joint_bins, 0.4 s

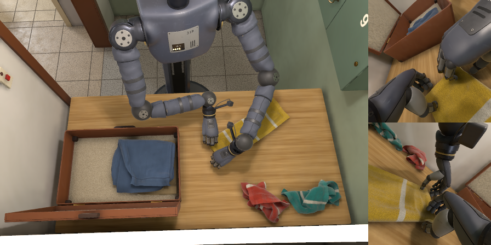R joints 38 6 -94 92 -9 -94 101, 423 60 28, 19 -3 -98, 97 -16 20, 32, tips 15 23 125, 21 70 125, 4 71 125, -12 71 122, -28 73 109. L joints 43 23 -60 72 70 -62 -49, 526 70 27, -2 13 -99, -12 98 13, 37, tips 15 -21 124, 21 -72 125, 4 -73 125, -13 -73 122, -27 -75 110. Torso joints 803. Base. Camera 809 -163 1402, -35 7 -94, 26 97 -2

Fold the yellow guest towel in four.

126 127 127 122 126 133 130 86 128 128 128 128 128 128 128 128 128 128 128 128 128 128 128 127 125 128 121 128 131 123 99 128 128 128 128 128 128 128 128 128 128 128 128 128 128 128 128 128 128 128
